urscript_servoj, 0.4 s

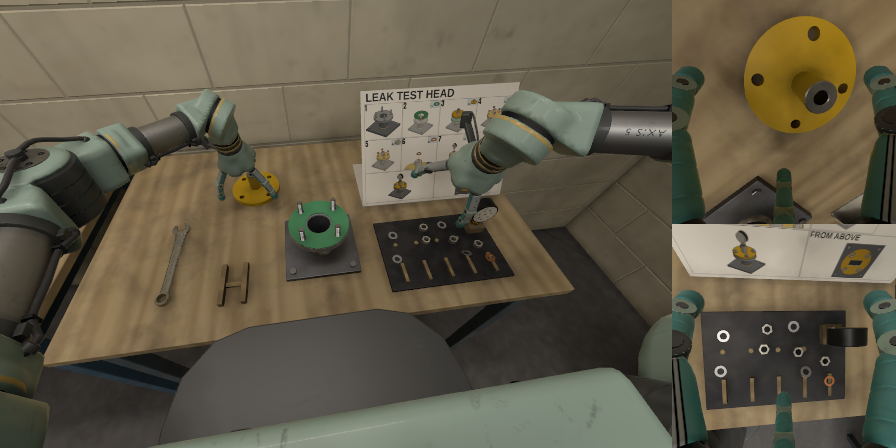R joints 108 64 -109 131 -143 94 -18, 476 -320 997, 47 -11 -88, -46 -88 -14, 142, tips 0 -82 147, 71 41 147, -71 41 147. L joints 85 22 -93 64 -126 86 13, 673 151 888, 23 -3 -97, 97 -10 23, 142, tips 0 82 147, 71 -41 146, -71 -41 147. Torso joints 364. Base. Head -8 52. Camera 102 -12 1392, 61 -9 -79, -14 -99 0
servoj([1.8908, 1.1174, -1.8990, 2.2931, -2.4923, 1.6412, -0.3123]) # right
rq_move(0) # right
set_thumb([0.000, -0.082, 0.147]) # right
set_index([0.071, 0.041, 0.147]) # right
set_middle([-0.071, 0.041, 0.147]) # right
servoj([1.4778, 0.3758, -1.6250, 1.1119, -2.1913, 1.4984, 0.2323]) # left
rq_move(0) # left
set_thumb([0.000, 0.082, 0.147]) # left
set_index([0.071, -0.041, 0.146]) # left
set_middle([-0.071, -0.041, 0.147]) # left
set_torso([0.364])
set_base([0.000, 0.000, 0.0000])
set_head([-0.1423, 0.9002])

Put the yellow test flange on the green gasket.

servoj([1.4323, 0.3277, -1.6330, 1.0026, -2.1646, 1.4847, 0.1757]) # left
set_index([0.070, -0.041, 0.147]) # left
set_middle([-0.071, -0.040, 0.147]) # left
set_base([0.000, 0.000, -0.0001])
